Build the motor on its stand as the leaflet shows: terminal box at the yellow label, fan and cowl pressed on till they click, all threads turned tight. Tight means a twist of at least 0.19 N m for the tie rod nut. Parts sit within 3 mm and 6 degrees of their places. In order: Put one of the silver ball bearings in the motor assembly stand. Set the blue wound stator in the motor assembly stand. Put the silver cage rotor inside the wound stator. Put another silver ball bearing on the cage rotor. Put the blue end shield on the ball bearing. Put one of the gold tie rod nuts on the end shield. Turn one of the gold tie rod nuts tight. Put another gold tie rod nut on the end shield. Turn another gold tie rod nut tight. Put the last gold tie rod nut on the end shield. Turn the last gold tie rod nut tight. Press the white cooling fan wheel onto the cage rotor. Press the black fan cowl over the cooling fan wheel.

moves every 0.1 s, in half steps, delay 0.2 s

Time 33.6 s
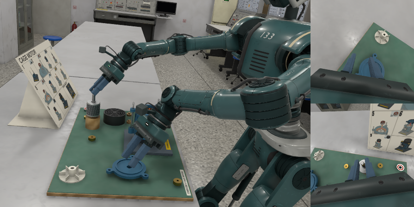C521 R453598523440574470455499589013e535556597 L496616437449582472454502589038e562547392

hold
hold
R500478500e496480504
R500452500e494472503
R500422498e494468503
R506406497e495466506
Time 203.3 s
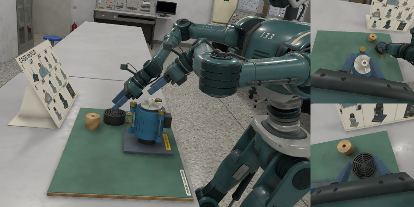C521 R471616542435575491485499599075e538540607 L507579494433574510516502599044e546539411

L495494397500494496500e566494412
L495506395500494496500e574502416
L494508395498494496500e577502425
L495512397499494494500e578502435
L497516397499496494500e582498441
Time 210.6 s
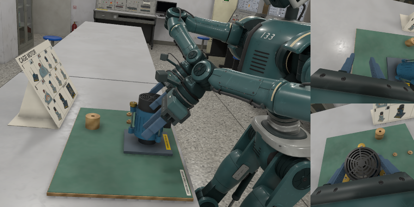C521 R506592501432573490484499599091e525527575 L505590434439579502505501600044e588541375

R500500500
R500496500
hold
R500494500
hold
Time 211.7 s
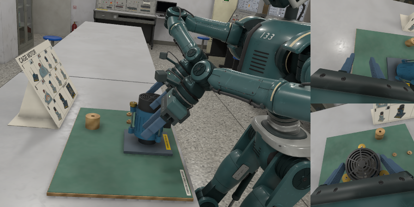C521 R506591501434574490483499599108e526527576 L505590434439579502505501600044e588541375

hold
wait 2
R500478500
R500456504
R496444518
R491444537e520460548
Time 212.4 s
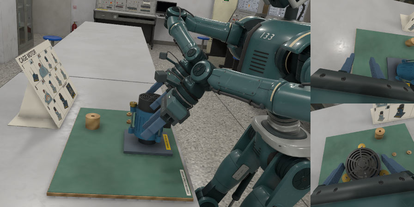C521 R506588501434574490484498599110e526524577 L505591434439579502505501600044e588541375

R482456565500498498500
R478472586500496496500
R475488598500496496500
R475498602500496496500e561506606
R475506602500496496500e569512603
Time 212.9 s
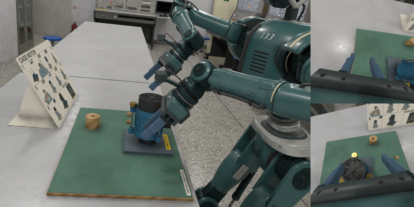C521 R503578514435575490482498598110e532519593 L505591433439579502505501600044e588541375

R475510602500496496500e574520593
R475518600502496496500e575524583
R475524596502496498500e572526569
R481532581500496498500
R484538563500498498500
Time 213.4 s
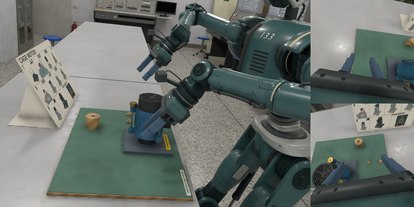C521 R495580544439578487477498597110e554524623 L505591434439579502505501600044e588541375

R491538537
R495530516
R497516506
hold
hold
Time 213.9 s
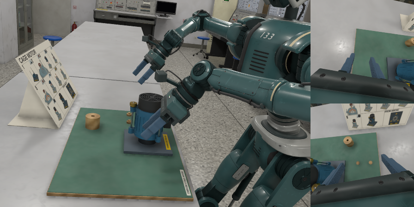C521 R491589556440579487476498597110e560529628 L505590434439579502505501600044e588541375

hold
hold
hold
hold
hold
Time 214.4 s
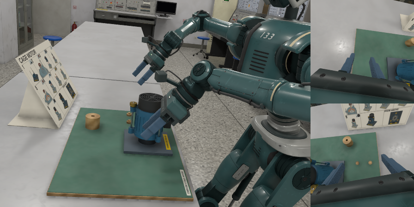C521 R491589556440579487476498597110e560529628 L505591434439579502505501600044e588541375

hold
hold
hold
hold
hold
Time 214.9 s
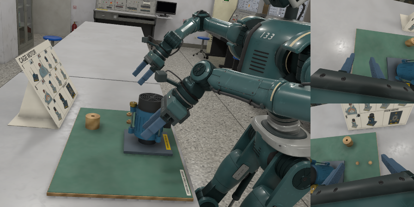C521 R491589556440579487476498597110e560529628 L505590434439579502505501600044e588541375

done
